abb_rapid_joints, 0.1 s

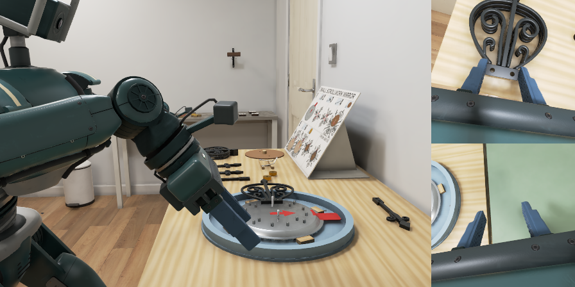R joints 78 83 -68 126 -111 68 41, 472 -335 945, 64 6 -77, 8 -100 0, 59. L joints 99 115 -107 94 -77 44 -27, 347 641 835, 65 2 -76, 3 -100 0, 51. Torso joints 288. Base. Camera 443 -776 1148, -1 98 -20, 100 1 -3
T_ROB_R: MoveAbsJ [77.6,82.6,-68.2,125.5,-110.8,67.5,41.4], vmax, fine, tool0;
T_ROB_R: g_MoveTo 58.8;
T_ROB_L: MoveAbsJ [99.0,114.6,-107.0,94.0,-77.4,44.1,-26.5], vmax, fine, tool0;
T_ROB_L: g_MoveTo 50.8;
Set_torso [287.8];
Set_base [0.0,0.0,0.0];

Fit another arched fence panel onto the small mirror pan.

T_ROB_R: MoveAbsJ [77.8,82.6,-68.1,125.5,-110.6,67.6,41.3], vmax, fine, tool0;
T_ROB_L: MoveAbsJ [99.6,115.1,-104.9,95.0,-78.8,46.5,-24.8], vmax, fine, tool0;
T_ROB_L: g_MoveTo 40.8;
Set_torso [286.7];
Set_base [-0.1,0.1,0.0];
